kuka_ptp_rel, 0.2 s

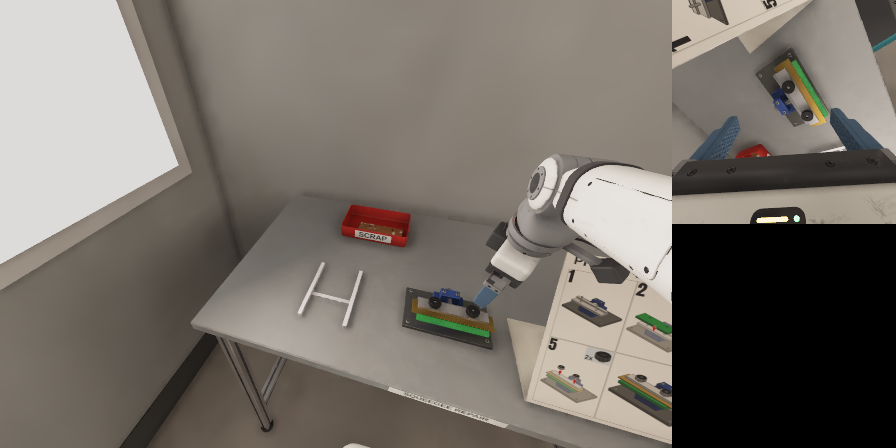R joints 7 -18 125 0 58 116, 394 -38 223, 27 -3 -96, -81 53 -25, 110. Torso joints 395. Camera 8 170 590, 78 18 -60, 23 -97 0

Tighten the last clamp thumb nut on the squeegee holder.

END
